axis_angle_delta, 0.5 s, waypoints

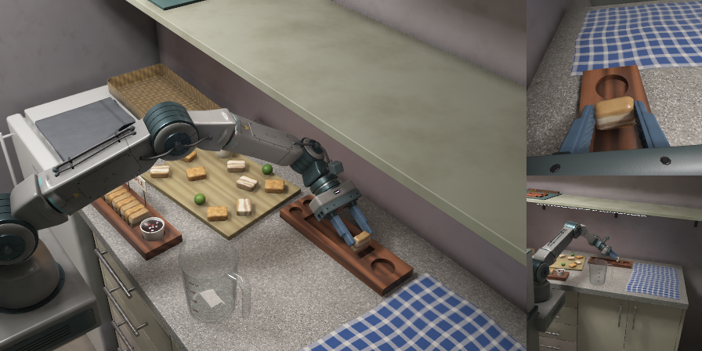R 711 -348 63, 0 -87 -49, -100 0 0, 43. Base. Camera -56 -1026 979, 48 65 -60, 81 -59 0

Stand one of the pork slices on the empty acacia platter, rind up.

position: 0.2 -0.8 -2.1; rotation: -0.49 -0.39 -0.78 0.1; gripper: 4.3
base: 0.0 0.0 0.0
